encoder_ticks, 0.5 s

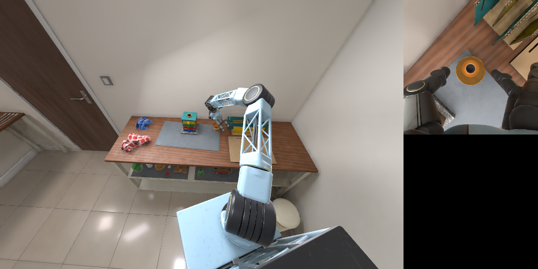R joints 37 71 43 75 104 -55 12, 880 -274 897, 13 -31 -94, -94 -33 -2, 93, tips 0 -59 176, 30 125 157, 0 57 178, -30 124 157. Torso joints 630. Camera 15 178 1780, 63 -22 -74, -32 -95 0
2471,2853,2536,2901,3226,1423,2181,93,0,-59,176,30,125,157,0,57,178,-30,124,157,630

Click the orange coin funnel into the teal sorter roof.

2460,2883,2519,2886,3206,1440,2191,84,0,-54,176,30,125,157,0,52,178,-30,124,157,630
